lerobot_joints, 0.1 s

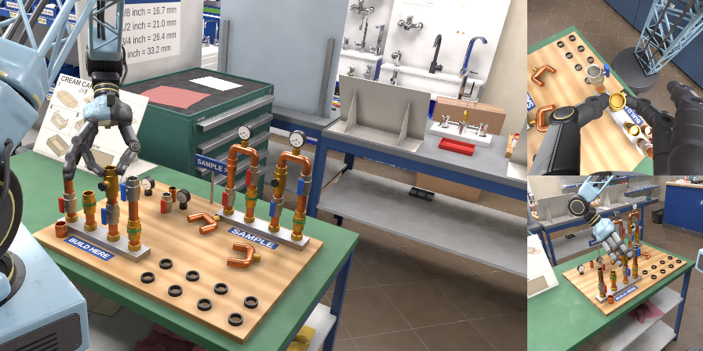R joints -33 47 23 93 -23 85 -90, 460 387 234, -27 -59 -76, -92 40 1, 21, tips 0 -20 175, 30 95 176, 0 25 177, -30 95 176. Torso joints 594. Base. Camera -1 -558 718, 65 63 -42, 72 -69 9
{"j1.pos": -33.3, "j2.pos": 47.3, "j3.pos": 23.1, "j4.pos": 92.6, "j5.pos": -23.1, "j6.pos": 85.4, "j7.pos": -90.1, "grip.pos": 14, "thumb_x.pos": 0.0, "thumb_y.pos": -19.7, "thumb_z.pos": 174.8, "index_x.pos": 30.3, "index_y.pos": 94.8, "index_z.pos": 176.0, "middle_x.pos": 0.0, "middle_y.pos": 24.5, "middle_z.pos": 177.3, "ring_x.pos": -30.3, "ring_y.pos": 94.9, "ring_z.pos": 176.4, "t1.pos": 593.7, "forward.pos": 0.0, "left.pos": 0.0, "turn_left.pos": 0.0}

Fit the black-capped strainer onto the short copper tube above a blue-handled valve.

{"j1.pos": -33.3, "j2.pos": 47.5, "j3.pos": 23.1, "j4.pos": 92.8, "j5.pos": -23.1, "j6.pos": 85.0, "j7.pos": -90.1, "grip.pos": 4, "thumb_x.pos": 0.0, "thumb_y.pos": 6.8, "thumb_z.pos": 161.9, "index_x.pos": 30.3, "index_y.pos": 94.5, "index_z.pos": 176.2, "middle_x.pos": 0.0, "middle_y.pos": -16.4, "middle_z.pos": 156.5, "ring_x.pos": -30.3, "ring_y.pos": 94.5, "ring_z.pos": 176.6, "t1.pos": 593.8, "forward.pos": 0.2, "left.pos": 0.0, "turn_left.pos": 0.0}
